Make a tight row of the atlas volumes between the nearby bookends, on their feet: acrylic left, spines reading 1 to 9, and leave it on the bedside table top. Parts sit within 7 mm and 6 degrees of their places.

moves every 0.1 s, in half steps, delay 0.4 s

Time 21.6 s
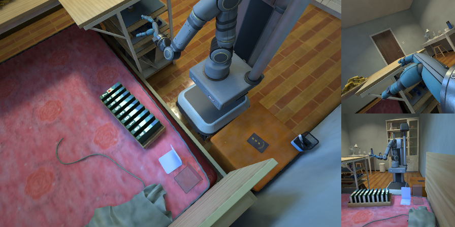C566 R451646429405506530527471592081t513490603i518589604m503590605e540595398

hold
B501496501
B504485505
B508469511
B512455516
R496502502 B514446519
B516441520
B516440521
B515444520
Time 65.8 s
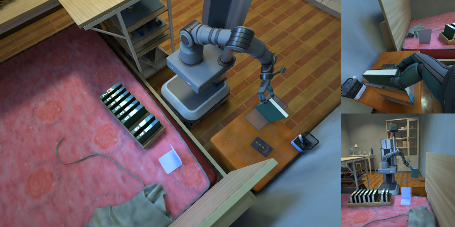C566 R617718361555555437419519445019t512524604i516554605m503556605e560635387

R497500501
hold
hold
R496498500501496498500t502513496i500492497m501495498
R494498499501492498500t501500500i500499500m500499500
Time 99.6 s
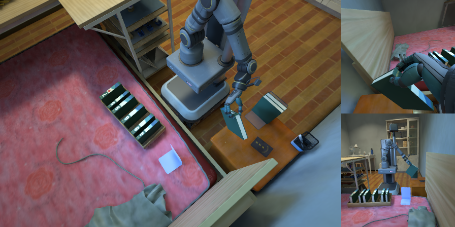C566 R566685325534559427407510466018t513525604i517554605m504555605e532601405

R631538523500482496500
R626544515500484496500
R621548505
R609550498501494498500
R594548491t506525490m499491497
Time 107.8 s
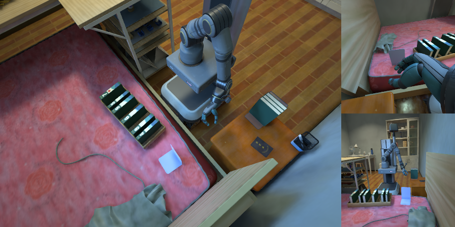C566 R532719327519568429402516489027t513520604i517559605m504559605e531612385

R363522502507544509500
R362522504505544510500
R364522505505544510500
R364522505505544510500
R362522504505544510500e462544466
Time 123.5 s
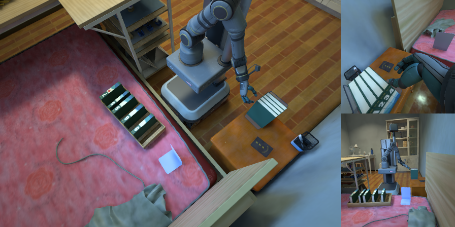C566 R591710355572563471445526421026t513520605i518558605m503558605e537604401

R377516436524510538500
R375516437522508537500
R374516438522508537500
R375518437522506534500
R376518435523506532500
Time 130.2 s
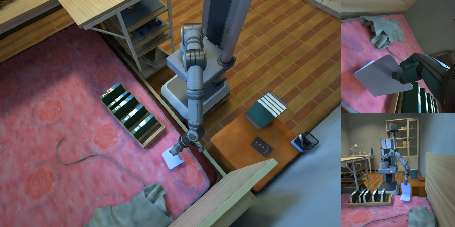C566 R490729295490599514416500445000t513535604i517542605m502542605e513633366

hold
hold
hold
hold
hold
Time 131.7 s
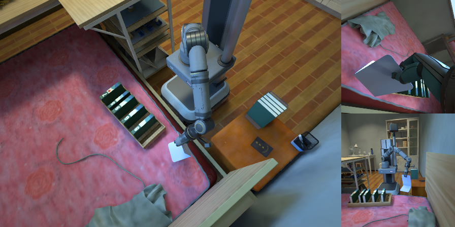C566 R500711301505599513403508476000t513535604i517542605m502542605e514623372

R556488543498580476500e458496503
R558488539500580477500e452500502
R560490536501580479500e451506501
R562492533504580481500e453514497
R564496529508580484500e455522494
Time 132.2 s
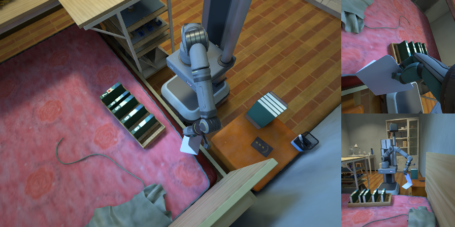C566 R513709310526597500408525531000t513535604i517542605m502542605e512622373

R567498524511578486500e460530490
R568498519513578487500e461538484
R571500514516578489500e466548479
R571502510520578491500e471556478
R574506505523576493500e481566473
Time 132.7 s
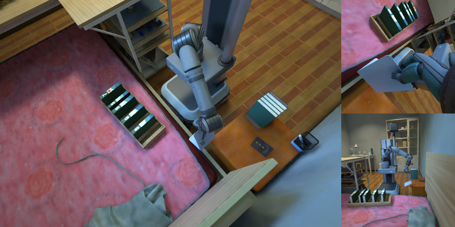C566 R526708316533593485444532576000t513535604i517542605m502542605e503624372

R574508500527576493500e489572472
R575510496532576493500e497580470
R575512491534576494500e503586472
R576514490536574494500t502529483i498476486e510586476
R577514488536574494500e512588479
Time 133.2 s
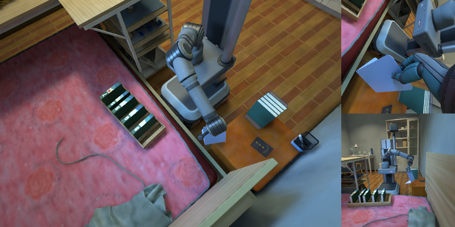C566 R542709318529594481495521598000t513535604i517542605m502542605e497636367

R577514488536574494500e514580485
R575516487536572494500e510576492
R573524495532564493500e508568495
R569534502526552495500e503560502
R556542512516534496500
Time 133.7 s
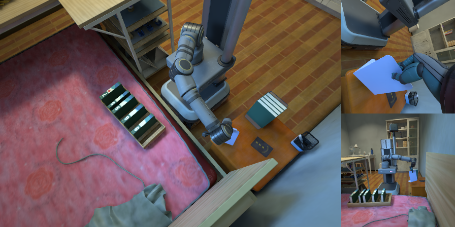C566 R558712316524597492547496588000t512535604i517542605m502542605e499654363

R542544516
R524530514
R511516509
hold
hold
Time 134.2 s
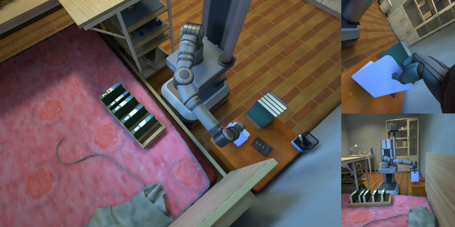C566 R571720316525597500574480565000t512535604i517541605m502542605e501666362

hold
R491504499501504498500
R485512498502508497500
R480522495505510496500
R481524496503508495500
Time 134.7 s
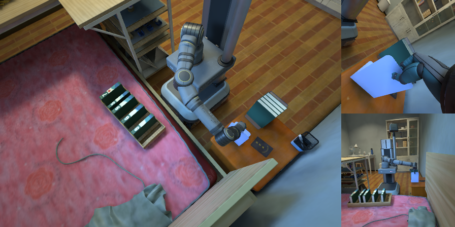C566 R573722317526597500574480565000t512535604i517541605m502542605e501667362

R486520496503506495500
R491514499
R497506501
hold
R500502500
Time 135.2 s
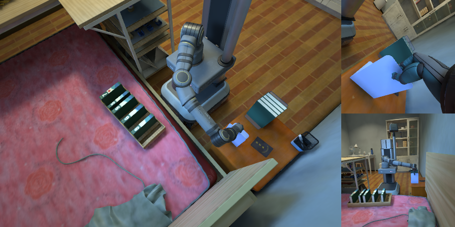C566 R570726317528596501577477560000t512535604i517541605m502542605e498670363

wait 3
Rt501516494i499487494m501494497
Rt500499500i500499500m500499500
Ri500501500m500501500
Rt500499500i500501500m500502500
Rt500499499i500504500m500502499
R499500502t500499500i500504500m500503500
Rt501492500i500513499m500510500
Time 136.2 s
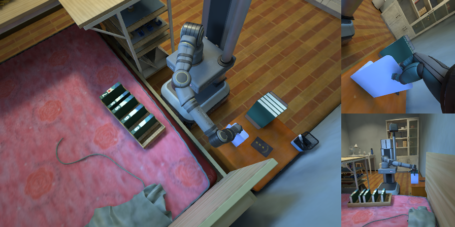C566 R570727316529596501577476560000t512532604i517543606m502543605e498670363

Rt501485500i500520497m500513500
Rt501487500i500518498m501513500
Rt500493500i501509500
Rt500499500m501504500
Rm501501500
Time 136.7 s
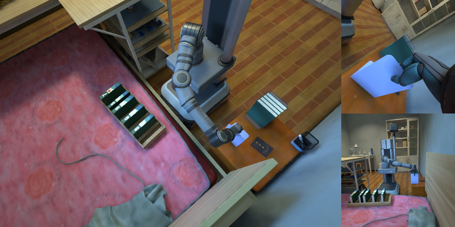C566 R570727317529596501577476560016t512524604i517552605m502553605e498670363

hold
Ri500499500
R499488502
R498474503
R497448505
R494424506
R482416515501496503500
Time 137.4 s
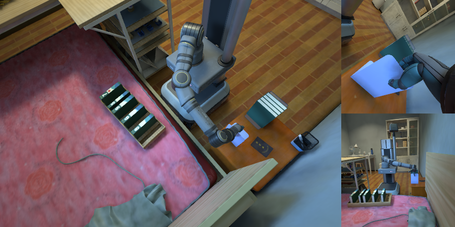C566 R570727317529596501577476560030t513518604i518561605m503561605e498670363

R462430529500490507500
R436456545500484512500
R409482562500476516500
R390500571500472519500
R380510575501468522500
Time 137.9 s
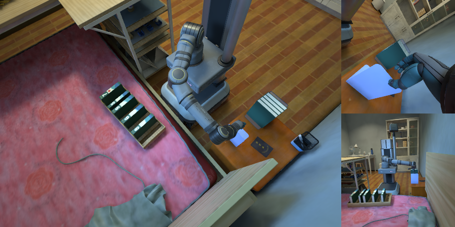C566 R567714319527596501576478561030t513518604i518560605m503561605e493663364

R378512576500468523500
R377512573500466523500
R373514571500466523500e442476547
R373514568501466522500
R370514565500468523500
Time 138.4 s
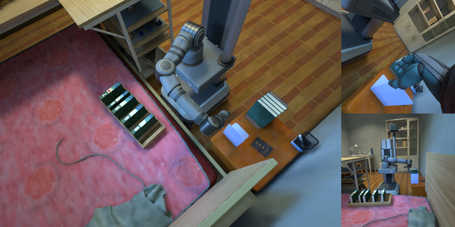C566 R545713333514599504566488574030t513518604i518560605m503561605e478656371

R370514562500468523500
R369516559500466523500
R367516558500466523500e465472551
R367516555500466523500e465476554
R364516552500466523500e470474554
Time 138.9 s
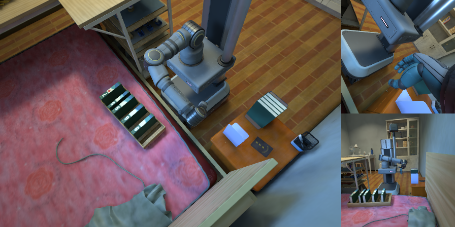C566 R518716346497600504548498588030t513518604i518560605m503561605e467650382

R364516549502466524500e473476554
R363516546502466524500
R362518543499466525500
R361518541499464525500
R361518538499464525500
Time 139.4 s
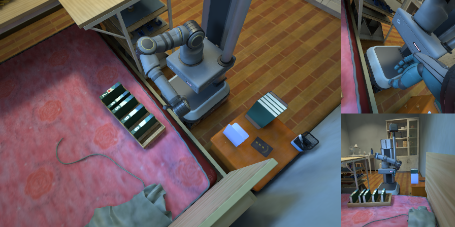C566 R490719358480598501525504597030t513518604i518560605m503561605e459644394

R361518533499462525500e490478548
R360520531498462527500e492482544
R360522528500462528500e491486542
R358522527500462528500e495486536
R357522524500460528500e494490534
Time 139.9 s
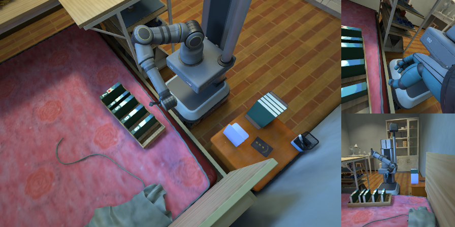C566 R461723366464593493500507600030t513518604i518560605m503560605e456638404

R359522521499458529500e495494532
R360524519499458529500
R363524514499458529500
R366526513499458529500
R372526507497458528500
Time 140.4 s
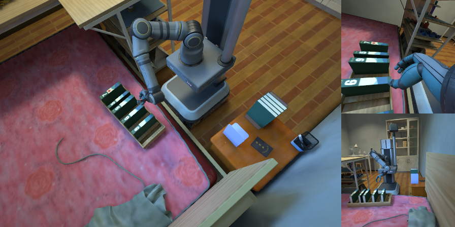C566 R431727370450585481471505596030t513518604i518560605m503560605e454636412

R379532504498458527500
R391540495498464522500
R409556485499474518500e483568494
R432560478
R453556477
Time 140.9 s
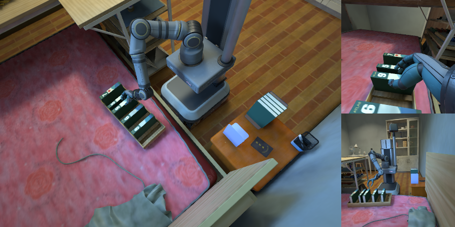C566 R404733372442573464445497583030t513518604i518560605m503560605e453639416

R472540481
hold
hold
hold
hold
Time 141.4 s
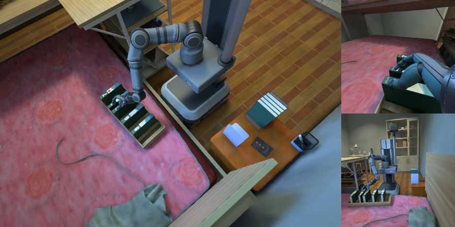C566 R390743368441569457436493577030t513518604i518560605m503560605e450652413

R492510493t500496500i500504500m500504500
R484522488
R481532484t500497500
R485536486
R492536490500498500500
R498532496
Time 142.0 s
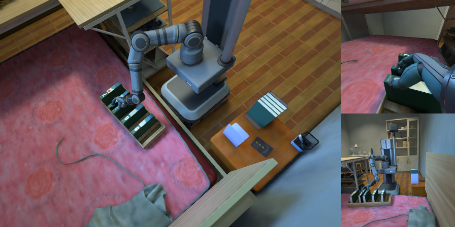C566 R389745367441569457436493577033t513517604i518562605m503562605e450655412

R500522500
hold
hold
hold
hold
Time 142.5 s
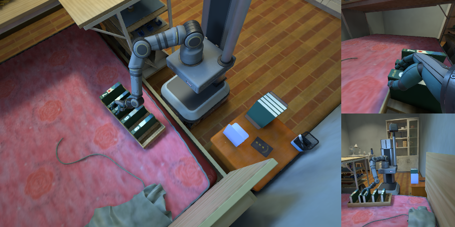C566 R386752365442569457436493576037t513515604i518564605m503564605e451662409

R498500499500506500500t500505500i500496500m500496500
R498498499498510499500
R499498497498512499500t500505500i500496500m500496500
R500498500498510499500t500504500i500496500m500496500
Rt500503500i500496500m500496500
Rt500499500i500501500m500500501
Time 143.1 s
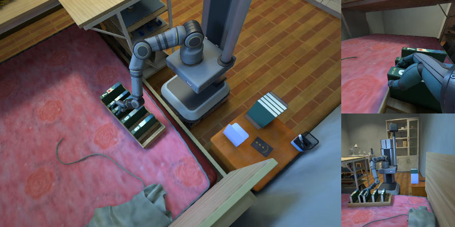C566 R386753365441569458437493578031t513518604i518562605m503561605e451662408

R500500500498498499500t501509498i499495499m500497499
R500498500t502519494i499489497m500494497
R502492504497498501500t503526491i499483495m500491496
R508480510496498502500
R519456519494498506500i500483495m500490497
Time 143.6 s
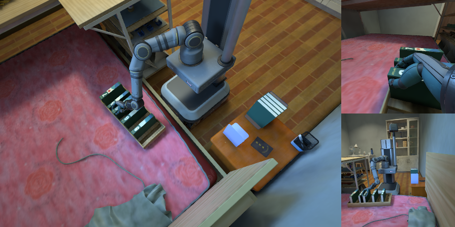C566 R386753365439569460441494580027t513520604i518559605m503560606e451663408

R528432526493500508500e494438534
R535410530492500509500t503525491e498420543
R535396530492500509500i499484495
R530378527492500509500
R526366523493500508500
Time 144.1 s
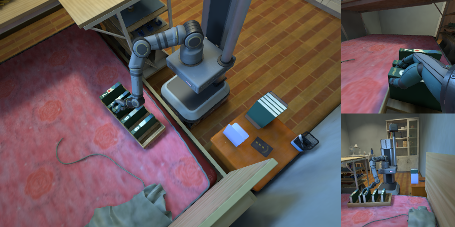C566 R389748367438566457439495579024t512522604i518557605m503559605e450657411

R524354522496502507500
R524352519496500507500e547386542
R524354519496500507500
R521364520
R517390515497500505500
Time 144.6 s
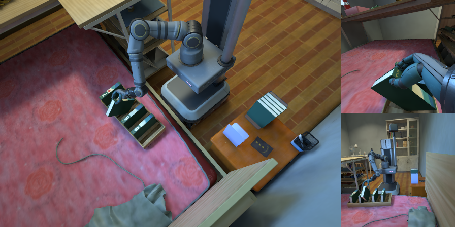C566 R395723373435560453440496580024t512522604i517557605m503559605e453636420

R511422509
R507456504
hold
R501492503
hold
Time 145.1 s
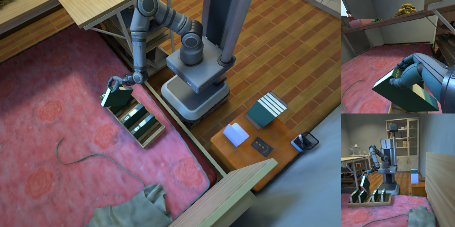C566 R399698376433556452440496580024t511522604i517557605m503558605e465616427

hold
hold
hold
R498498499
hold
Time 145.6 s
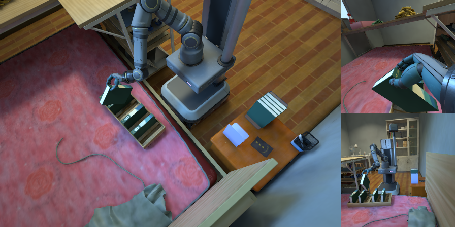C566 R399696376433556452440496580024t511522604i517557605m503558605e467614427

hold
Rt506526491
hold
hold
R512494491500498500500
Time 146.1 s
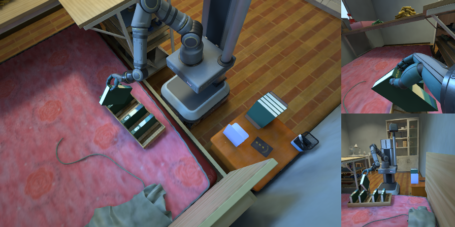C566 R399696376433556452440496580024t511522604i517557605m503558605e467614427

R527490479500494500500
R552482456499486502500
R573476436501480503500e519482484
R589470421501474503500e524480479
R599470412502470504500
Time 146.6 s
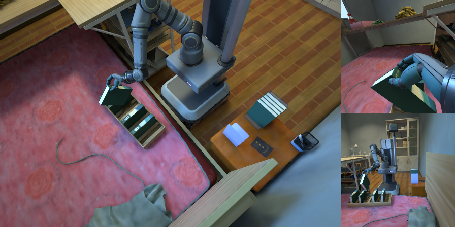C566 R401695375433556451439496579024t512522604i517557605m503558605e467614426

R603468410502468504500
R606468409502468504500
R606466409501468503500e526484472
R605466411501468503500t503525491
R607468415502468501500
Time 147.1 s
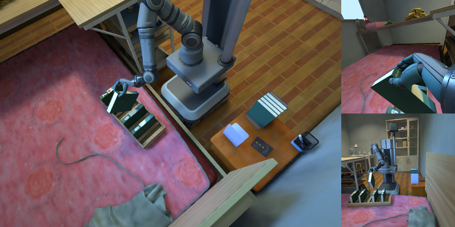C566 R419690359441555441426494567024t513522604i517557605m503558605e472610422

R608468418501468503500
R613468421501468503500
R615468424501468503500e521494473
R620468432502468504500
R621468437502468504500
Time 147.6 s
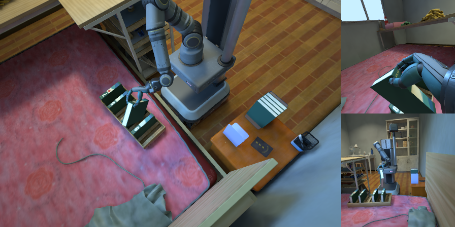C566 R442684340455555430413491549024t513522604i517557605m503558605e478606416

R625468447502468504500
R628468451501468503500
R631468460502468501500e526492480
R633468465502468501500e523494481
R633468472501466503500
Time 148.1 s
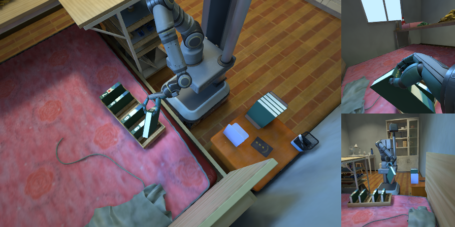C566 R467678326471555422405488527024t513522604i517557605m503558605e483605410

R634468478501466503500
R634468482502468504500
R637470486502468504500
R637472489502470504500e529502471
R638472492501470503500t502525491
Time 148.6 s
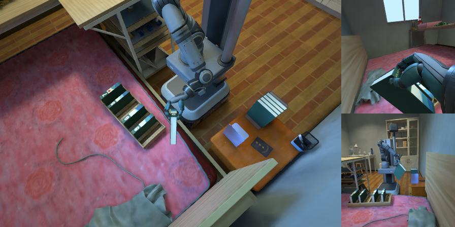C566 R496672318489556418401486504024t513522604i517557605m503558605e489603405

R638472492502470501500
R639472494502470501500
R638474499502472501500
R639474502501472503500e540514456
R638474503501474503500
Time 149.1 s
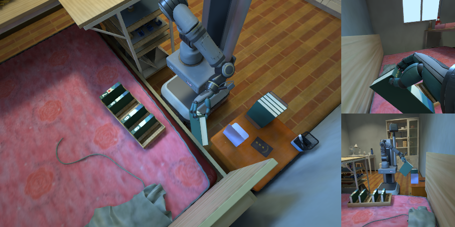C566 R525666316505557418403484483023t512522604i517557605m503558605e495603399

R639476506501474503500
R638478508501476503500
R639480509501476503500
R635484508500478500500
R626494508500480500500
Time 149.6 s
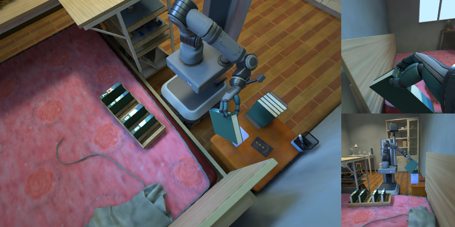C566 R555661315520558421408483464023t512522604i517557605m503558605e504606390

R603520503500484500500
R576550497500488500500
R548582489e545558452
R528604484
R516618481
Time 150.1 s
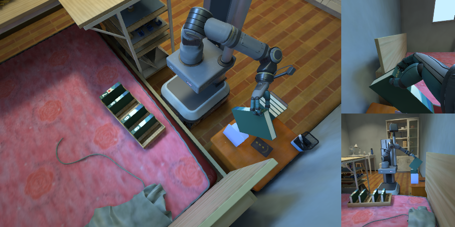C566 R583660317530559425415482451023t512522604i517557605m503558605e518612382

R514622480
R513620482
R513614482
R509600485
R508584486
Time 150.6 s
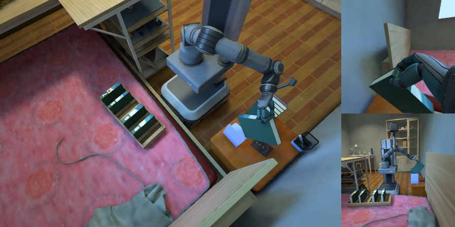C566 R591681314533559426416482449024t512522604i517557605m503558605e528625373

R505560491
R503538495
hold
hold
hold
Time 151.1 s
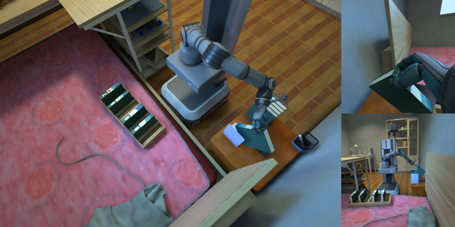C566 R594702310533559426416482449024t512522604i517557605m503558605e535638368

hold
hold
R497496501499500502500
R499494502
hold
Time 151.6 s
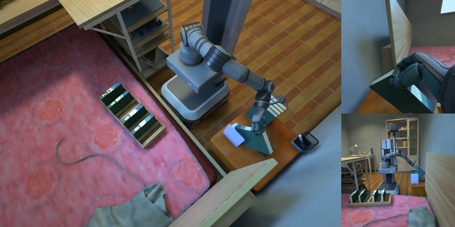C566 R594705310533559426416482448024t512522604i517557605m503558605e536639368

R499494502
hold
hold
R490502501
R482508499
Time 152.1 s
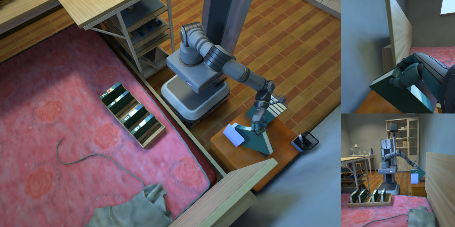C566 R594705310532559426416482448024t512522604i517557605m503558605e536639368

R473514498
R472516497
R473516498499500502500
R480516498
R488516500
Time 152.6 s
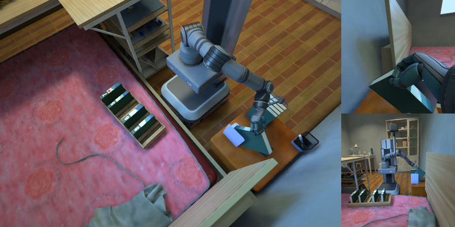C566 R592706310533559426416482448024t512522604i517557605m503558605e535639368

R492516502
R489512510
R480510521
R468506537e481494496
R460506548499500502500
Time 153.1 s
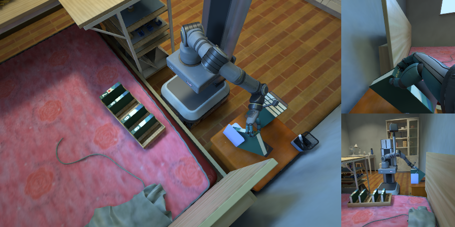C566 R588710309532559426416481448024t512522604i517557605m503558605e534641367

R454510557t501525491m501492497
R453516558501502503500
R453520558501502503500
R454526557
R454530554
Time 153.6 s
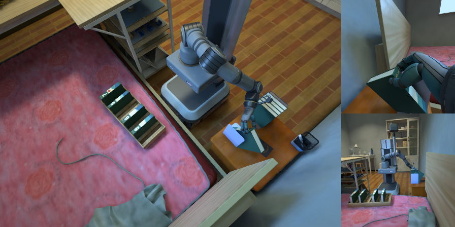C566 R583712316532559426417480448024t513522604i517557605m503558605e530639366

R455534552500502504500
R459534545
R467530539
R477518523t499525491
R488510512
